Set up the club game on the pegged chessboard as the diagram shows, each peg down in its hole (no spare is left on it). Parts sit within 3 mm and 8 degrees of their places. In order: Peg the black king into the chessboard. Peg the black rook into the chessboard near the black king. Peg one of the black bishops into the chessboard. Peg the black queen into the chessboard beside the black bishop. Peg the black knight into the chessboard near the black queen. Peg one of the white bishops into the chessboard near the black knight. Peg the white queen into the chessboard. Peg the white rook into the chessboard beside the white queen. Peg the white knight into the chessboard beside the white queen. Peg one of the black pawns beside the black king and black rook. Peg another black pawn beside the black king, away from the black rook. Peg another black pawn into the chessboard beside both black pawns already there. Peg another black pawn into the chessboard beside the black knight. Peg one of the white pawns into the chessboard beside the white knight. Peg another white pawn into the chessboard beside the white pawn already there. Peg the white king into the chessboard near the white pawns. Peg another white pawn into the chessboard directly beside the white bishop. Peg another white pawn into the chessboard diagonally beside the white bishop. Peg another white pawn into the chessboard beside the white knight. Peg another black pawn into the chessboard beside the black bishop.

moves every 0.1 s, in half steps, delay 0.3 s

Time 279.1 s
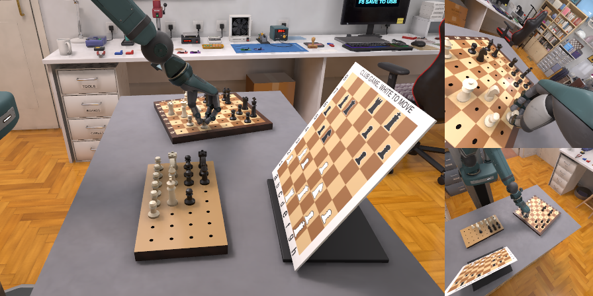C528 R487594474500600500594500535005t514536624i524558626m506556624e402481437

Rm501500500
R500496500i500499500m500498500
R502488499
R502476499
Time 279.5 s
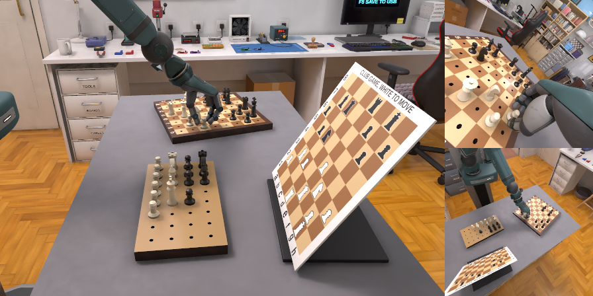C528 R487594474500600500593500535019t515530624i524564625m506564625e402481437

R501462494
R496446478500504500500
R494436457500508500500
R491442433500512500500
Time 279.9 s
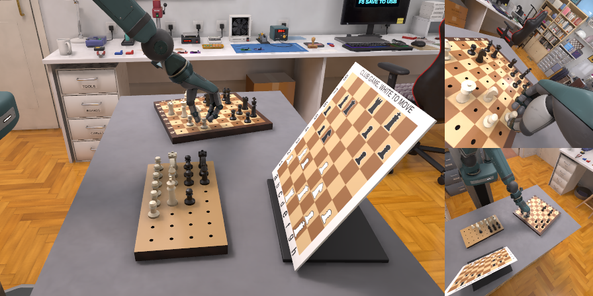C528 R488591474500600500594500535018t515530624i524563625m506563625e401480437

R488456412498516501500
R486472399498518501500
R487484393500520500500
R489492392500520500500
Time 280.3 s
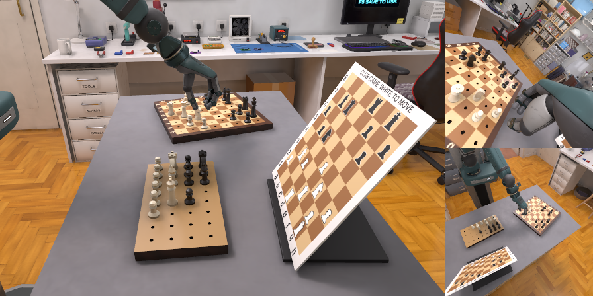C528 R486579465501600501595499530018t515530624i524563625m506563625e394473431

R488498391498520501500
R488500391498522501500
R486500389500522500500
R486500389500522500500
